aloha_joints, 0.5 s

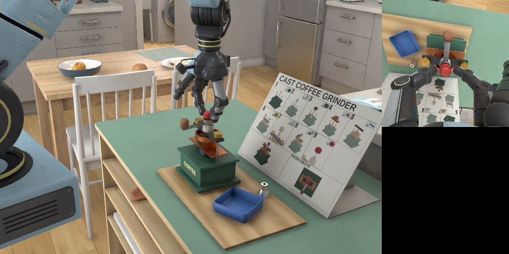R joints 3 35 23 105 -19 43 -53, 689 156 1005, 0 0 -100, 14 99 0, 36, tips 0 -31 176, 30 124 157, 0 28 178, -30 122 159. Torso joints 565. Camera -69 -703 1445, 58 71 -39, 78 -63 0
[0.060, 0.614, 0.395, 1.839, -0.326, 0.749, -0.920, 0.24, 0.000, -0.031, 0.176, 0.030, 0.124, 0.157, 0.000, 0.028, 0.178, -0.030, 0.122, 0.159, 0.565]

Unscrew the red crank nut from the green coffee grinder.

[-0.127, 0.585, 0.148, 1.838, -0.120, 0.728, -0.109, 0.24, 0.000, -0.031, 0.176, 0.030, 0.124, 0.157, 0.000, 0.028, 0.178, -0.030, 0.125, 0.156, 0.565]
